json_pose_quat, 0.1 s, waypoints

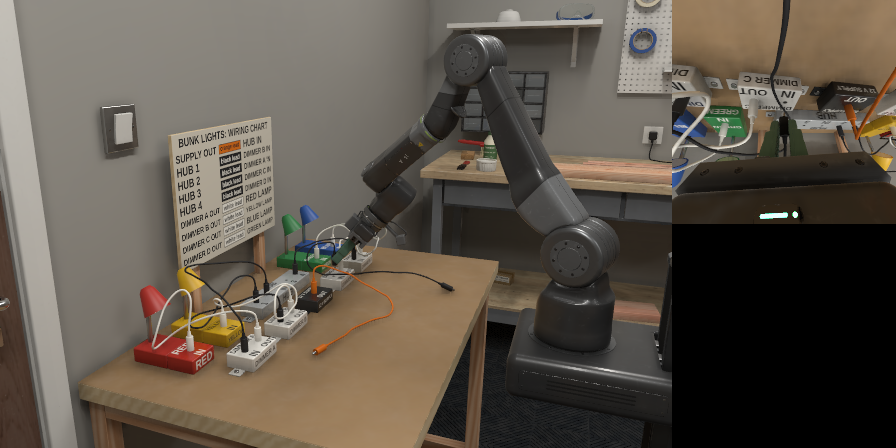R 624 -135 82, 63 17 -76, -25 97 0, 12. Base. Camera 81 1183 567, 37 -89 -27, -92 -38 -1
{"arm": {"position": [0.624, -0.135, 0.082], "rotation": [0.347, -0.120, 0.929, 0.045], "gripper": 0.012}, "base": [0.000, 0.000, 0.000]}

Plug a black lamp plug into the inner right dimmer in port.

{"arm": {"position": [0.626, -0.131, 0.075], "rotation": [0.346, -0.122, 0.929, 0.046], "gripper": 0.000}}
